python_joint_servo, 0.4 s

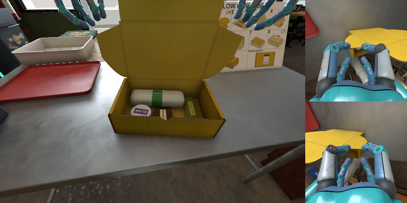R joints 77 65 -68 93 -68 72 -1, 497 -227 246, 0 42 -91, -74 -60 -28, 39, tips 0 -26 123, 26 0 123, 0 26 123, -26 0 123. L joints 94 54 -90 85 -56 63 -7, 516 149 245, -4 -42 -91, 67 -68 29, 39, tips 0 26 123, 27 0 124, 0 -27 123, -27 0 123. Torso joints 487. Base. Head 0 42. Camera 160 0 287, 74 0 -67, 0 -100 0
right.servo_j([1.338, 1.142, -1.191, 1.629, -1.184, 1.265, -0.015])
right.gripper.move(0.039)
right.move_thumb(0.000, -0.026, 0.123)
right.move_index(0.026, 0.000, 0.123)
right.move_middle(0.000, 0.026, 0.123)
right.move_ring(-0.026, 0.000, 0.123)
left.servo_j([1.640, 0.948, -1.578, 1.487, -0.969, 1.100, -0.131])
left.gripper.move(0.039)
left.move_thumb(0.000, 0.026, 0.123)
left.move_index(0.027, 0.000, 0.124)
left.move_middle(0.000, -0.027, 0.123)
left.move_ring(-0.027, 0.000, 0.123)
torso.move(0.487)
base.move(0.000, 0.000, 0.000)
head.move(0.002, 0.734)

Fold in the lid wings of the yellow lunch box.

right.servo_j([1.328, 1.130, -1.197, 1.630, -1.197, 1.250, -0.010])
right.gripper.move(0.035)
right.move_thumb(0.000, -0.023, 0.122)
right.move_index(0.022, 0.000, 0.122)
right.move_middle(0.000, 0.022, 0.122)
right.move_ring(-0.022, 0.000, 0.122)
left.servo_j([1.628, 0.935, -1.582, 1.487, -0.979, 1.083, -0.126])
left.gripper.move(0.036)
left.move_thumb(0.000, 0.023, 0.122)
left.move_index(0.023, 0.000, 0.123)
left.move_middle(0.000, -0.023, 0.122)
left.move_ring(-0.024, 0.000, 0.122)
